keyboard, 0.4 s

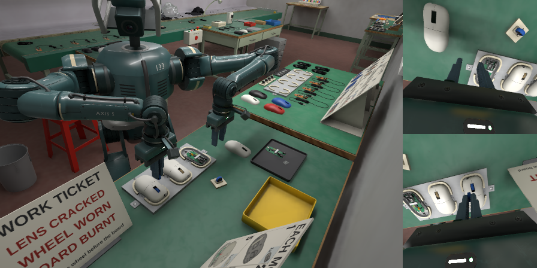R -95 497 500, -1 100 0, -62 0 -78, 6. L 98 515 706, 1 100 0, -62 1 -79, 35. Base. Camera 601, 4 57 82, 100 -7 0

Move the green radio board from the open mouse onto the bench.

R> x1 L> a60 f17 s27
